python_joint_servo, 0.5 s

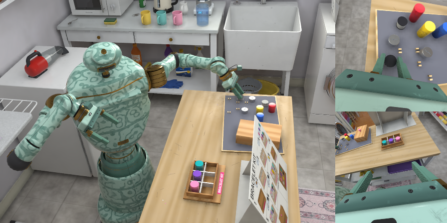R joints 91 46 -38 143 -125 101 10, 398 -98 1101, 46 64 -62, 80 -60 -3, 110. L joints 122 145 -98 121 -136 76 -1, 220 658 901, 45 42 -79, 67 -74 0, 33. Torso joints 214. Base. Camera 1510 -268 2013, -74 28 -61, 42 91 -8
right.servo_j([1.597, 0.796, -0.664, 2.491, -2.182, 1.757, 0.183])
right.gripper.move(0.110)
left.servo_j([2.133, 2.524, -1.716, 2.118, -2.365, 1.329, -0.010])
left.gripper.move(0.033)
torso.move(0.214)
base.move(0.000, 0.000, 0.000)

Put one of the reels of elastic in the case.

right.servo_j([1.601, 0.796, -0.663, 2.490, -2.180, 1.759, 0.183])
left.servo_j([2.105, 2.504, -1.619, 2.123, -2.329, 1.402, -0.034])
left.gripper.move(0.000)
torso.move(0.213)
